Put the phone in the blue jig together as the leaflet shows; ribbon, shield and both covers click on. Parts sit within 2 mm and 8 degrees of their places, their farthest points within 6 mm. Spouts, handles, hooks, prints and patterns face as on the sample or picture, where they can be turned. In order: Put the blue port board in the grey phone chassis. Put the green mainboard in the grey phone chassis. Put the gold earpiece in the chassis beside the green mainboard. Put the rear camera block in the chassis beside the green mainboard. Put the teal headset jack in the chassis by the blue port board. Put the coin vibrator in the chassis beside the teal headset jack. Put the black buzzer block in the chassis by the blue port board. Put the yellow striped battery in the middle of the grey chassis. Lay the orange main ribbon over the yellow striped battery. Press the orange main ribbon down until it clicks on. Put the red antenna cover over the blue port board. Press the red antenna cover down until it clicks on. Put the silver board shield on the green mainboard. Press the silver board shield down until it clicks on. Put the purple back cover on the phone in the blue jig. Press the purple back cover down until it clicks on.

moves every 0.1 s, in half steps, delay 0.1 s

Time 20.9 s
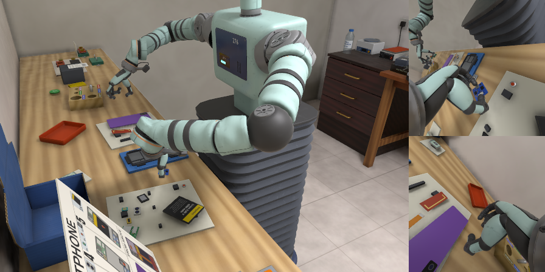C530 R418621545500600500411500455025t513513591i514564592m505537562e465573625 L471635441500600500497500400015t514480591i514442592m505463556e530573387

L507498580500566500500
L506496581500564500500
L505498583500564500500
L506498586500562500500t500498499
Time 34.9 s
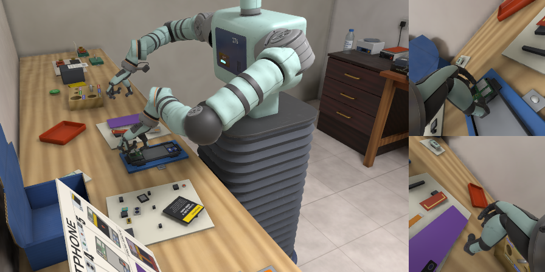C530 R418621545500600500411500455025t513513591i514564592m505537562e465573625 L443640472498600505590500545022t513485591i514438591m505463554e500586416

L503508499511502505500
hold
hold
hold
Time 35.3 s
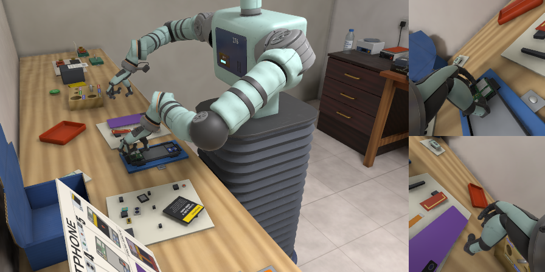C530 R418621545500600500411500455025t513513591i514564592m505537562e465573625 L443642473495599511590500544023t514485591i514438591m505462554e504588413

hold
hold
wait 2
L504500500
L504502500502504501500
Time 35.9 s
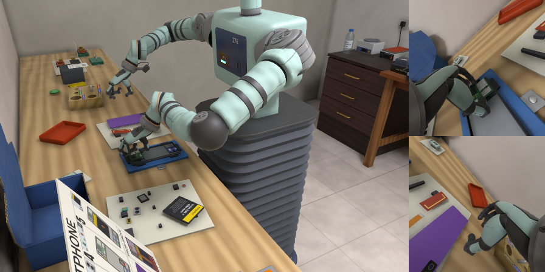C530 R418621545500600500411500455025t513513591i514564592m505537562e465573625 L443642473495599511590500544023t514485591i514438591m505462554e504588413

L503500499
Li500503500
Lt500499500i500501500
Lt500501500i500499500
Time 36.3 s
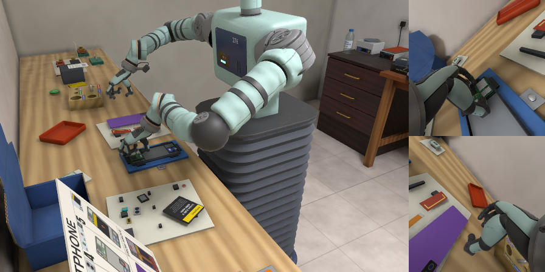C530 R418621545500600500411500455025t513513591i514564592m505537562e465573625 L444642473495599512591500542023t514485591i514438592m505462554e504588413

Lt500502500
Lt500503500i500497500
Lt499503500
Lt500502500i500497500
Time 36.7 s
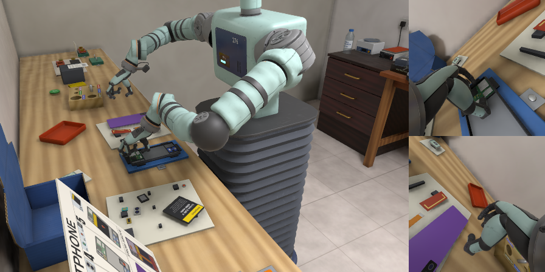C530 R418621545500600500411500455025t513513591i514564592m505537562e465573625 L444642473495599512591500542026t514487591i514436591m505462554e504588413

Li499498500m500501502
Lt499500500m500501504
Lm500501506
Lm500500505
Lm500500504
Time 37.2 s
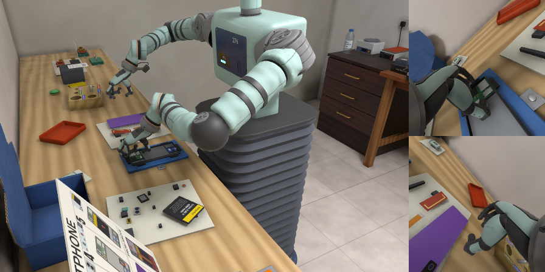C530 R418621545500600500411500455025t513513591i514564592m505537562e465573625 L444642473495599512591500542027t513489591i513434591m505463558e504588413

hold
L503494499
L504480491
L504464478
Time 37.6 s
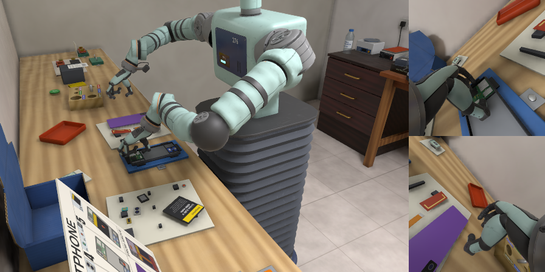C530 R418621545500600500411500455025t513513591i514564592m505537562e465573625 L444642473495599512591500542027t513489591i513434591m505464562e504588413

L510466445498502499500
L514474413496504498500t500496500i500503500e538460438
L516484387495504497500t501491499i501508500e555458429
L518494375495504497500t502488499i502511500e567460433
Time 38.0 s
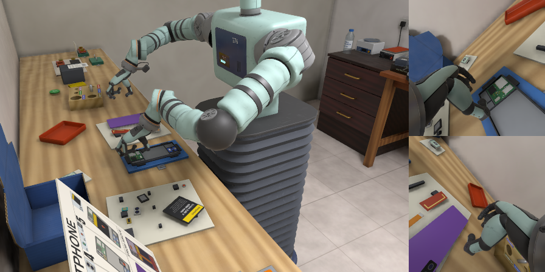C530 R418621545500600500411500455025t513513591i514564592m505537562e465573625 L445636461495599511591500541027t513488591i513434591m505463562e509582403

L519498373492506498500t501492500i500503500e571460439
L519498373492506498500t500498499i501504498m500500499
L519496373493506496500t499507500i500502500m500500501
L519496373493506496500t500502500i500504500
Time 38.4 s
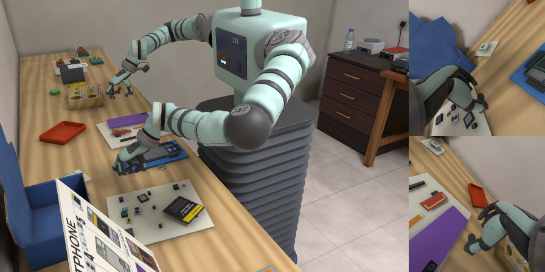C530 R418621545500600500411500455025t513513591i514564592m505537562e465573626 L449636434497600506593500537013t514478590i514442591m505463562e525573390

L518498379493504496500t500498500m500500501
L517502390494504499500t501497500
L514510413496504500500t501496500
L509516442t501497499i501504499
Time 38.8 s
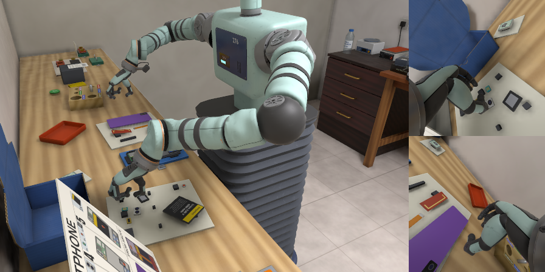C530 R418621545500600500411500455025t513513591i514564592m505537562e465573626 L452636407499600501594500533012t514479590i515445591m505464563e538566384

L504510473498500499500t501489496i502511495m500500498e503498499
L503502495t500499500i500501500m500499500e496494500
Lt500501501i499496501m500500501
L502496501m500500501
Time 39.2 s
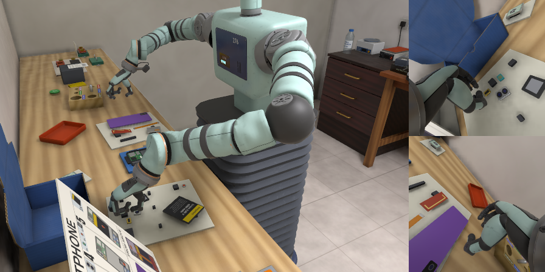C530 R418621545500600500411500455025t513513591i514564592m505537562e465573625 L453638399500600500595500532002t515472588i516452589m505463561e540565383

hold
Li500499501
hold
L502498501
L501498503
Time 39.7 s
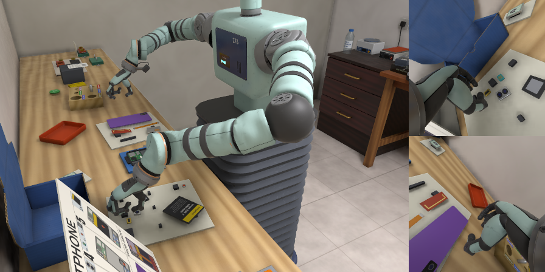C530 R418621545500600500411500455025t513513591i514564592m505537562e465573625 L453638399500600500595500533009t515476590i515445592m505463563e540565383

L501498503
L501498503
hold
hold
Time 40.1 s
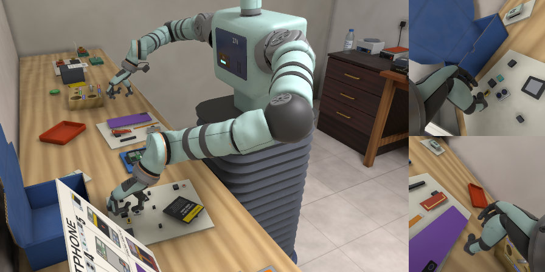C530 R418621545500600500411500455025t513513591i514564592m505537562e465573625 L453638400500600500595500533009t515476590i515446592m505463563e540565383

L502514501
L502532501500502500500
L501532503
L502524501
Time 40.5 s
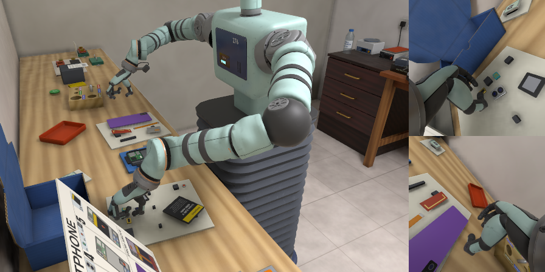C530 R418621545500600500411500455025t513513591i514564592m505537562e465573625 L453643400500600500595500532009t515476590i515446592m505463563e539568383

L504514502
hold
hold
Lt500497500i500502500
Lt500495500i500505500
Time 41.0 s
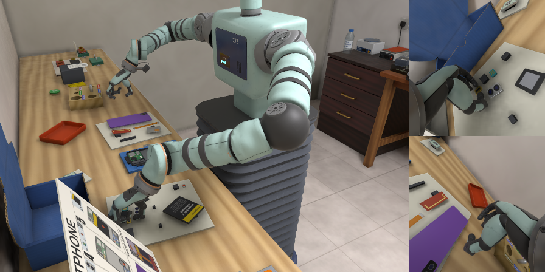C530 R418621545500600500411500455025t513513591i514564592m505537562e465573625 L453646400500600500595500532009t515476590i515446591m505463563e539570384

hold
hold
Li501504501
Li501504501
